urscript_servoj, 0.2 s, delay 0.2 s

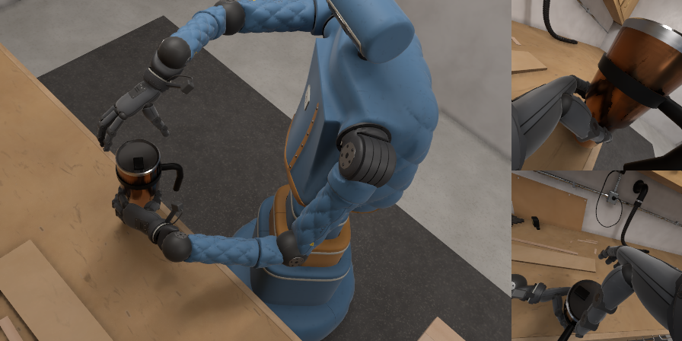R joints 90 -4 -68 69 -120 68 -127, 564 178 313, -6 33 -94, 91 40 8, 96, tips 16 -25 116, 30 118 115, 6 120 117, -19 120 113. L joints 20 13 7 89 70 -67 14, 560 187 98, 1 -91 -40, -100 -2 0, 75, tips 17 -3 124, 28 -96 125, 6 -95 124, -16 -90 121. Torso joints 416. Camera 430 963 1314, -12 -58 -81, -99 1 14
servoj([1.5783, -0.0693, -1.1914, 1.2067, -2.0994, 1.1833, -2.2165]) # right
rq_move(0) # right
set_thumb([0.016, -0.025, 0.116]) # right
set_index([0.030, 0.118, 0.115]) # right
set_middle([0.006, 0.120, 0.117]) # right
set_ring([-0.019, 0.120, 0.113]) # right
servoj([0.3486, 0.2197, 0.1258, 1.5573, 1.2251, -1.1664, 0.2496]) # left
rq_move(55) # left
set_thumb([0.017, -0.003, 0.124]) # left
set_index([0.028, -0.096, 0.125]) # left
set_middle([0.006, -0.095, 0.124]) # left
set_ring([-0.016, -0.090, 0.121]) # left
set_torso([0.416])

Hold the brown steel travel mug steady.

servoj([1.7153, -0.1475, -1.4165, 1.0999, -1.9816, 1.1294, -2.3093]) # right
set_thumb([0.016, -0.027, 0.115]) # right
set_index([0.031, 0.119, 0.115]) # right
set_middle([0.006, 0.121, 0.116]) # right
set_ring([-0.019, 0.121, 0.113]) # right
servoj([0.3489, 0.2203, 0.1256, 1.5604, 1.2256, -1.1672, 0.2550]) # left
rq_move(95) # left
set_thumb([0.025, -0.059, 0.111]) # left
set_index([0.026, -0.066, 0.125]) # left
set_middle([0.006, -0.076, 0.123]) # left
set_ring([-0.017, -0.088, 0.121]) # left
